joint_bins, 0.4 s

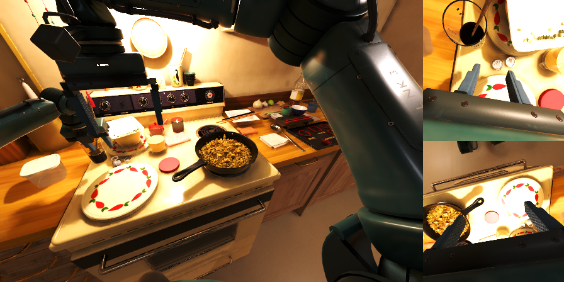R joints 130 4 -99 72 -50 97 -112, 415 39 304, 0 0 -100, 0 100 0, 110. L joints 92 28 -84 61 78 -80 33, 666 213 116, 35 0 -94, 0 -100 0, 48. Torso joints 403. Base. Head -20 34. Camera 112 -30 435, 78 -28 -56, -34 -94 0

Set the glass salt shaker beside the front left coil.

128 128 128 128 128 128 128 255 119 121 127 121 124 135 128 112 128 128 128 128 128 128
